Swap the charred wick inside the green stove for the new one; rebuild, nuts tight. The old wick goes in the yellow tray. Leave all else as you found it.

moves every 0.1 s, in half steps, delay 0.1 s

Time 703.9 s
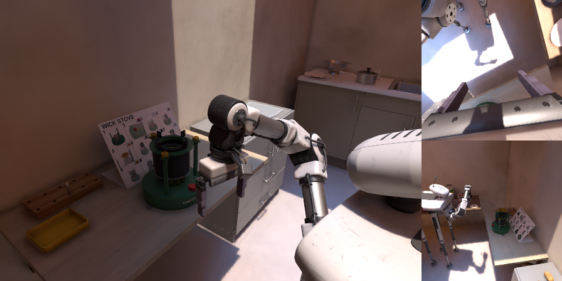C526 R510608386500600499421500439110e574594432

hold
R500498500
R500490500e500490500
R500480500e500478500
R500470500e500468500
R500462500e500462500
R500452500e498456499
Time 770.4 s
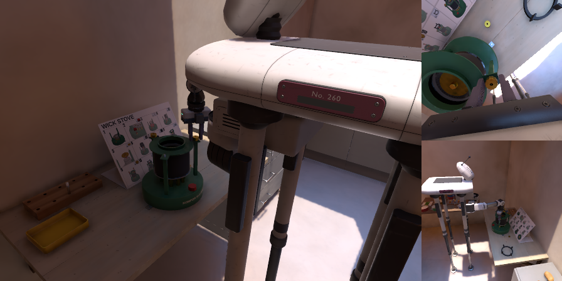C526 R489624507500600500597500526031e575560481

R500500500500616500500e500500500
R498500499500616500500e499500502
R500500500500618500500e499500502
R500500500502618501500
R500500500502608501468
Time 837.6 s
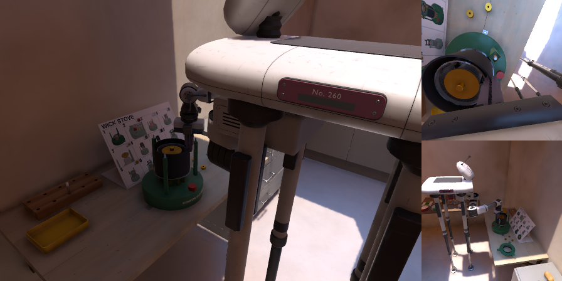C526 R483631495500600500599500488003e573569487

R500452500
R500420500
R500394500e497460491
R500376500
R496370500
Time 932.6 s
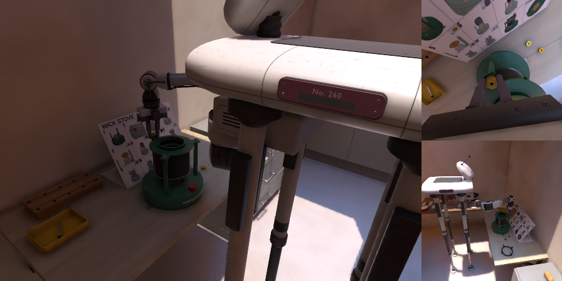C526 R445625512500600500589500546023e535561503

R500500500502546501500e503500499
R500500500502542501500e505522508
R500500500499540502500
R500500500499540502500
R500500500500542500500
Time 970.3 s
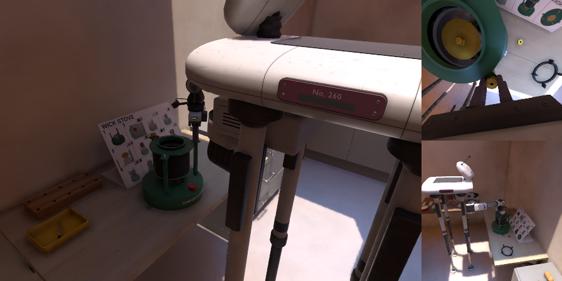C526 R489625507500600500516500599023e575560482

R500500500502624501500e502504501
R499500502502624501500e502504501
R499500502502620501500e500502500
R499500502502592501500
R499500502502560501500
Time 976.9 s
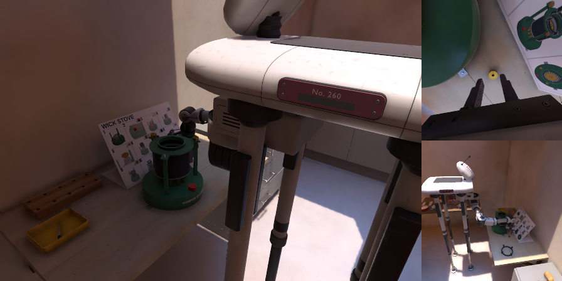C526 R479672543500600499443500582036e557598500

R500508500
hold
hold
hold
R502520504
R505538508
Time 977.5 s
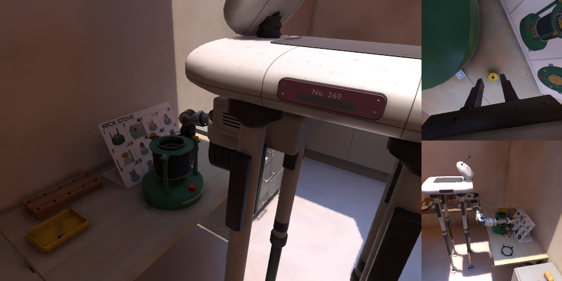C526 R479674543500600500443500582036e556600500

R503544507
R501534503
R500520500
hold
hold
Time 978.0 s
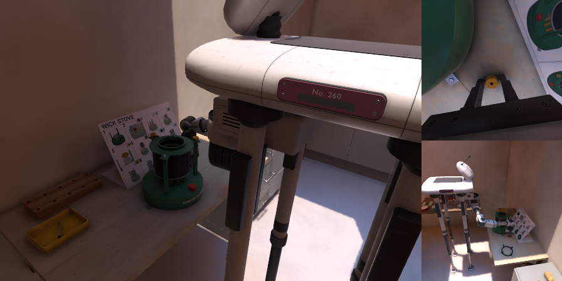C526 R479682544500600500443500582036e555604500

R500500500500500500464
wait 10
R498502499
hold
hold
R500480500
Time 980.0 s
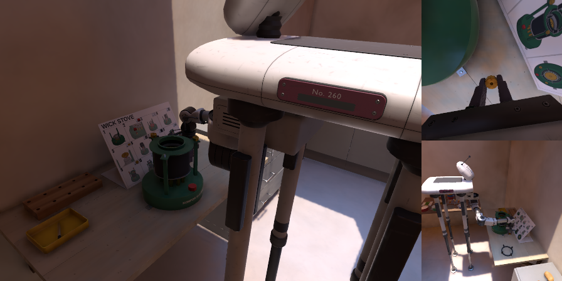C526 R479668544500600500443500582023e557597500

R495366475
R491368466500498500500
R488374452500490500500
R486384441500474500500
R484402433498442499500
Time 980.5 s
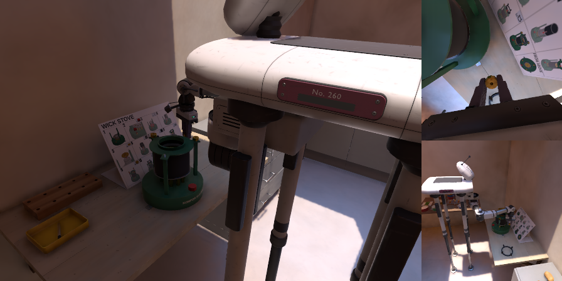C526 R477633536500600501441499580023e559580498

R483424430498410499500
R482444432498394499500e500464493
R483458430500390500500e499468494
R483470427500390500500e497478498
R480480423498390499500e495476497
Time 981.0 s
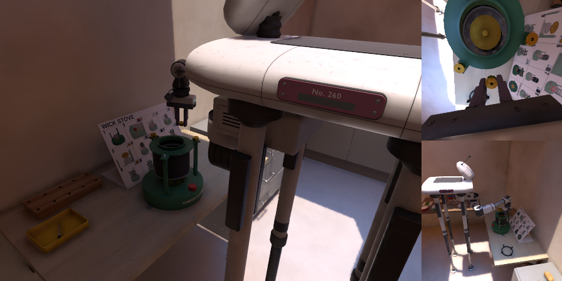C526 R473614518500600500401500517023e560570496

R480486420499390497500e492488502
R480492420500390500500e487500506
R480498420500392500500e488492504
R482500420498392499500e482494510
R481500419498390499500e472514518
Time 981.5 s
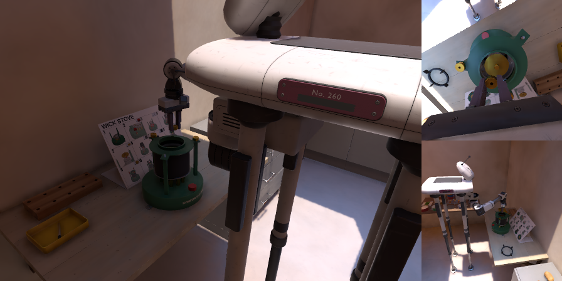C526 R468610498500600501432500426023e557566497

R480502416498394499500
R478504412500414500500
R480508416500438500500
R486516441500468500500
R492522471
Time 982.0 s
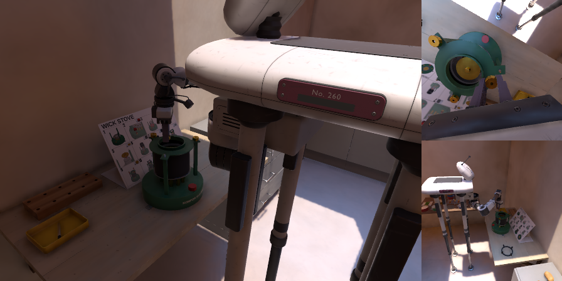C526 R463611476500600501509501400023e547570502

R498516492498498499500
hold
R500500500500500500500
hold
hold
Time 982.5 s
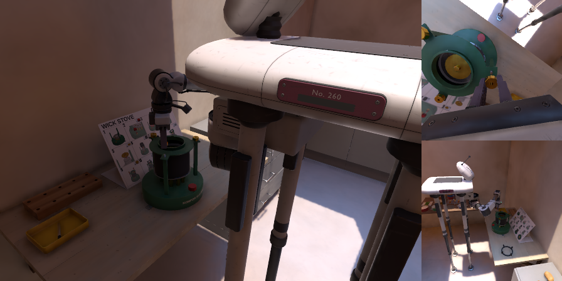C526 R462614472500600500514500401023e545572503

R501516503
R499532502
R500536500
R500528500
R500516500e507500500
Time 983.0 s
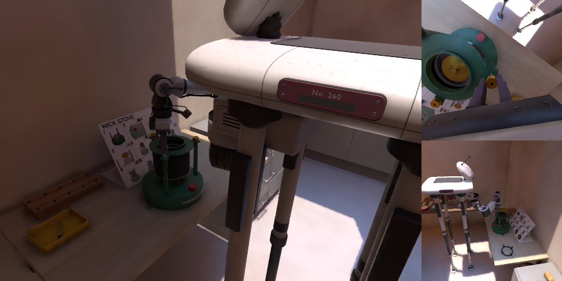C526 R462619472500600500514500401023e545574504

Re503496499
hold
hold
R500502500
R500506500
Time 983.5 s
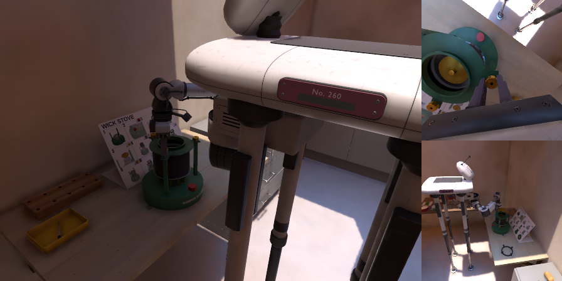C526 R462621472500600500514500401023e546575504

R500510500
R500512500
R500512500
hold
hold
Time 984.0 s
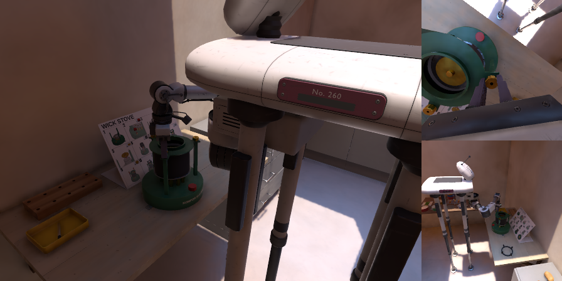C526 R462624472500600500514500401023e546576504

hold
R500500500500550500500
R500500500499598502500
R500500500501620503500
R500500500500620500500e510448485
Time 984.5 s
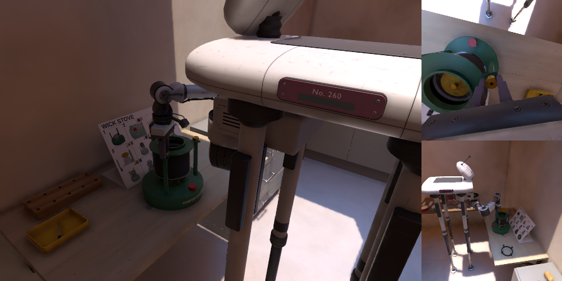C526 R462624472500600500470500405023e547573503

R499500497500622500500
R499500497500622500500
R499500497499622502500
R498500496499622502500e502484494
R498500496499622502500e498494499
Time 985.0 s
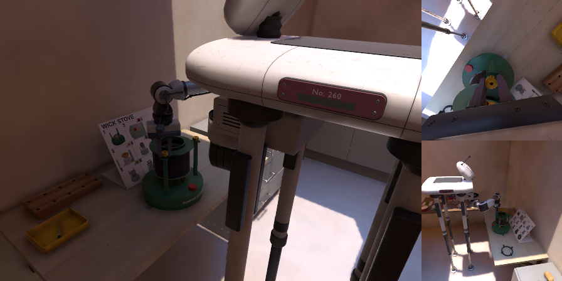C526 R462624472500600500401500484023e548560499

R497500498499622502500e498506503
R495500497499622502500e498496499
R495500497501620503500e499506502
R494500498501620503500e498510503
R494500498501622503500e498508503
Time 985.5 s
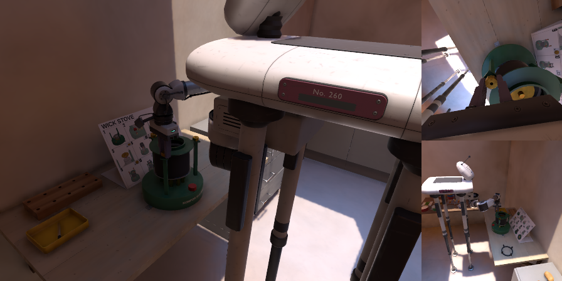C526 R463624472501600500441500580023e548559498

R494500498501622503500e499502502
R493500500501622503500e499502502
R493500500501622503500e499502502
R493500500501622503500e499500502
R493500503501622503500e497500501
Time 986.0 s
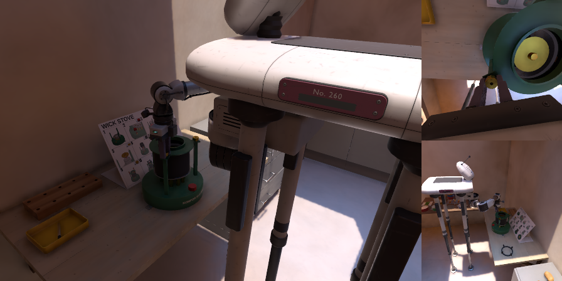C526 R463624472501600499545500589023e548560499

R493500503502622501500e502500501
R493500503502622501500e500500500
R495500504502622501500e500500500
R495500504502622501500e500498500
R497500505502622501500e499498502
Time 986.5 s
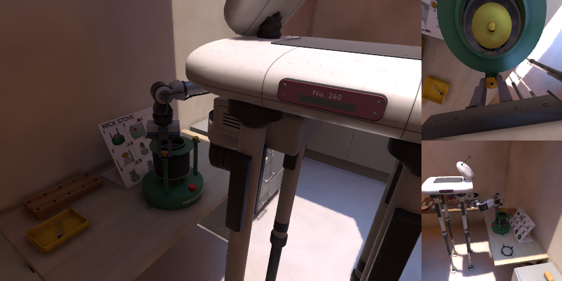C526 R463624472500600499600500500023e548560498

R498500503502622501500
R498502503502614501510e498462485
R498502503503574499509
hold
hold
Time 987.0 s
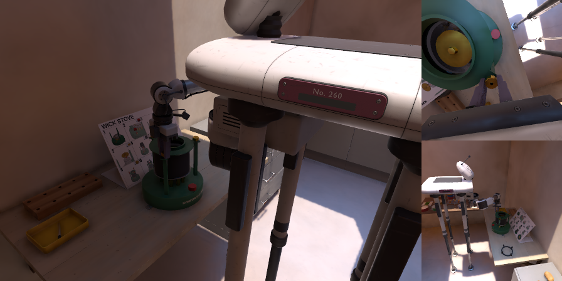C526 R462624472500600500564500423023e548554496

hold
R500500500500500500500
hold
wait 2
R500498500500450500500
R500498500500400500500
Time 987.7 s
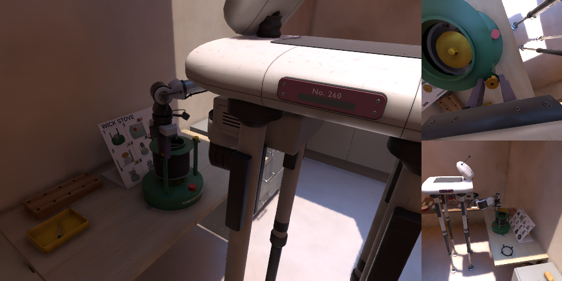C526 R462625472500600500564500423032e548554496

R500498500500376500500e498558522
R500500500500376500500
R500500500501376498500
R500500500501376498500
R500500500500376500500e492552516
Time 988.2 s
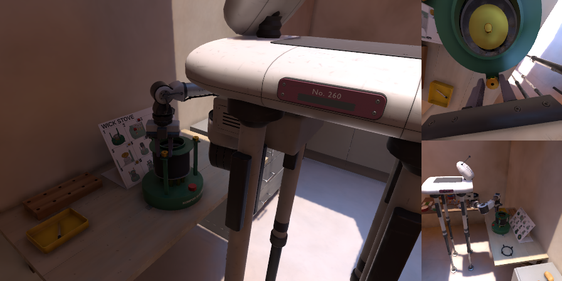C526 R462624472500600500599500514032e548566501

R500500500500376500500
R500500500500376500500
R500500500500376500500
R500500500500376500500e496512502
R500500500502374501500
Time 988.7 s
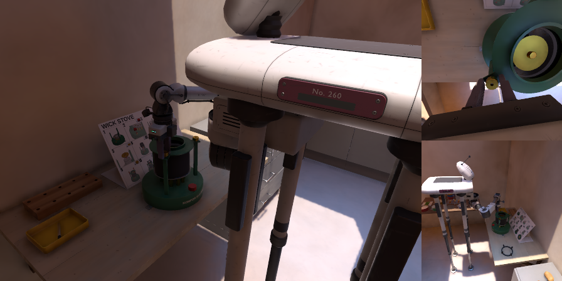C526 R462624472500600500530500595032e546579504

R500500500503374499500e503492499
R500502500501376498500e500494500
R500500500501376498500e500494500
R500500500500376500500e501498498
R500500500500376500500
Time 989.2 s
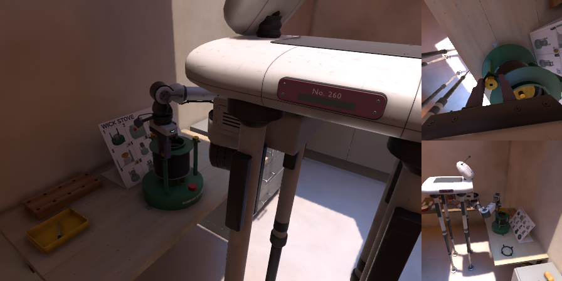C526 R462624472500600500427500568032e545578504

R500500500500376500500e500498500
R500500500501376498500e496498500
R500500500501376498500e500492500
R500500500500374500500e500498500
R500500500500374500500
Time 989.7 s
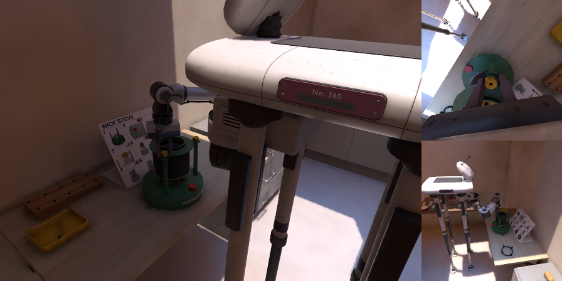C526 R462624472500600500407500464032e545579504

R500500500501376498500e497500501
R500500500501384498468e496496500
R500500500501426498500
R500500500500470500500
R500500500
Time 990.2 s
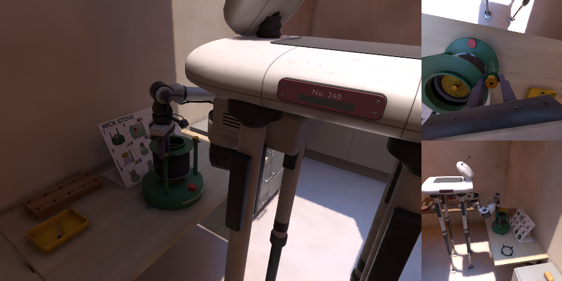C526 R462624472500600500479500402032e545579504

hold
hold
R500500500500510500500
R500500500500550500500
R500500500499596502500
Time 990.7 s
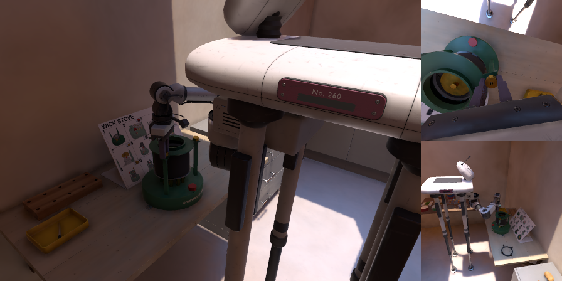C526 R462624472500600500479500402023e545579504

R500500500499620502500
R501500498499624502500e509448487
R499500497499624502500
R499500497499624502500
R498500496499624502500
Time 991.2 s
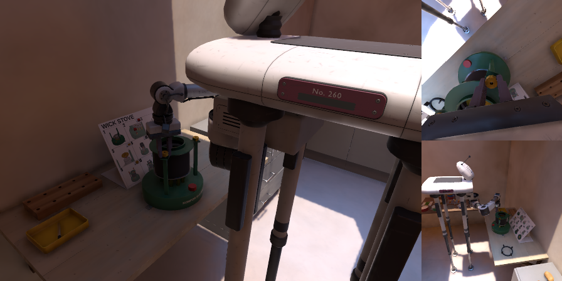C526 R462624472500600500407500465023e547568502

R498500496499624502500
R497500498499624502500e502472489
R495500497499624502500e503486495
R495500497501624503500e501508503
R494500498501624503500e500498500
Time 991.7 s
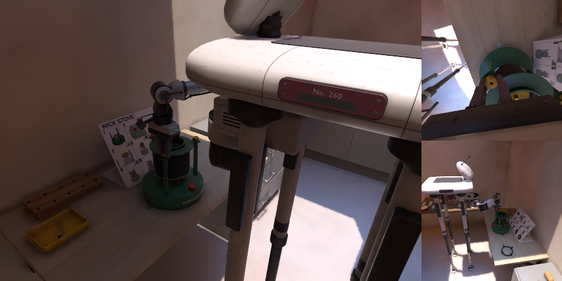C526 R463624472501600500427501569023e548559498

R494500498501624503500e501506503
R494500498501626503500e501494498
R493500500501626503500e499504502
R493500500501624503500e499502502
R493500500502624504500e501508503
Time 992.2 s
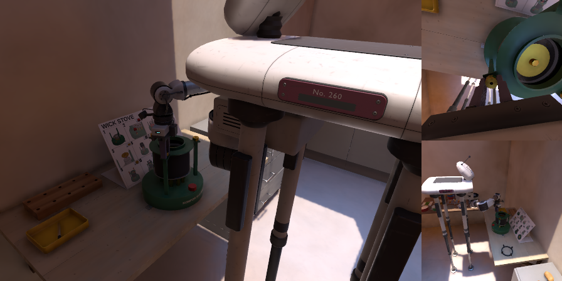C526 R463624472501600499531500595023e548559498

R493500503502624504500e500498500
R493500503501624503500e499502502
R493500503502616501510
R495500504502576501509e500484493
hold
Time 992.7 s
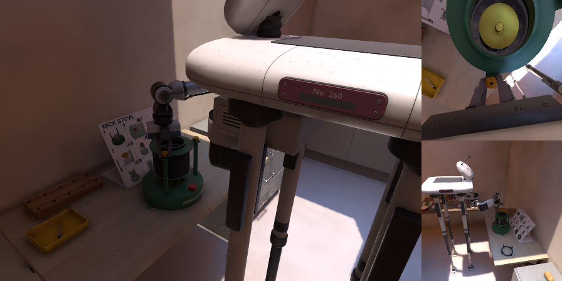C526 R463624471501600499599499516023e548558498

hold
hold
hold
hold
hold
